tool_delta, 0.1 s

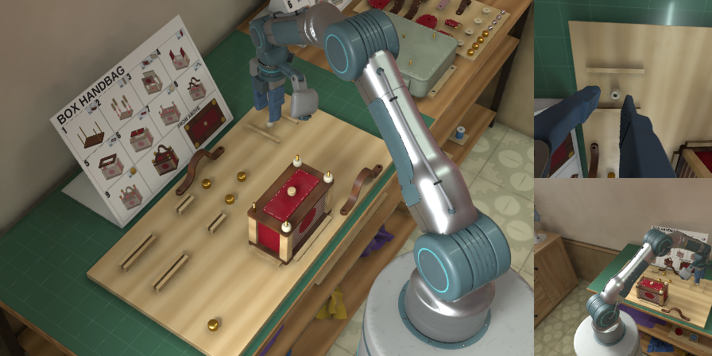R 16 1336 1333, 3 100 -3, 64 -5 -77, 36. Camera 1404, 0 76 65, 100 0 0

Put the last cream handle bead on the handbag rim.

R500499508500500500489
